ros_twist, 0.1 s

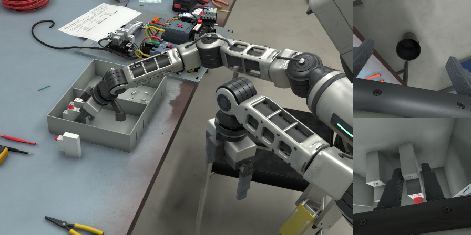R 511 -668 790, 42 -44 -79, 73 69 0, 29. L 400 -52 1035, 0 0 -100, 0 100 0, 110. Camera 899 577 1825, -40 -67 -63, -87 48 4

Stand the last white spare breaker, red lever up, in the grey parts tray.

right_twist: {linear: {x: -0.023, y: 0.027, z: 0.080}, angular: {x: 0.00, y: 0.00, z: 0.00}}
right_gripper: {position: 0.029}
left_twist: {linear: {x: 0.000, y: 0.000, z: 0.000}, angular: {x: 0.00, y: 0.00, z: 0.00}}
left_gripper: {position: 0.110}
